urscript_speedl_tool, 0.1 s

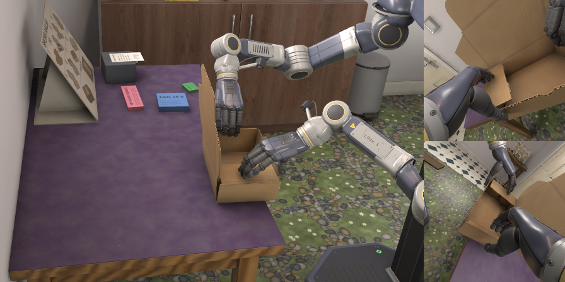R 112 795 1410, 1 100 -8, 13 -8 -99, 36, tips 15 17 125, 21 67 125, 4 67 126, -12 68 122, -28 70 109. L 181 799 1203, -29 96 1, 93 28 25, 95, tips 15 8 124, 21 -102 125, 3 -101 125, -12 -102 121, -28 -101 104. Base. Camera 876, 3 51 86, 100 -7 0

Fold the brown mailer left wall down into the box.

speedl(in_tool([-0.001, -0.003, 0.065, 0.19, -0.02, 0.00]), a=5) # right
rq_move(183) # right
set_thumb([0.002, 0.014, -0.002]) # right
set_index([0.000, 0.000, 0.000]) # right
set_middle([0.000, 0.000, 0.000]) # right
set_ring([0.000, 0.000, 0.000]) # right
set_little([0.000, 0.000, 0.000]) # right
speedl(in_tool([0.000, 0.000, 0.000, 0.00, 0.00, 0.00]), a=5) # left
rq_move(43) # left
set_thumb([0.000, 0.000, 0.000]) # left
set_index([0.000, 0.000, 0.000]) # left
set_middle([0.000, 0.000, 0.000]) # left
set_ring([0.000, 0.000, 0.000]) # left
set_little([0.000, 0.000, 0.000]) # left
set_base([0.000, 0.000, 0.00])
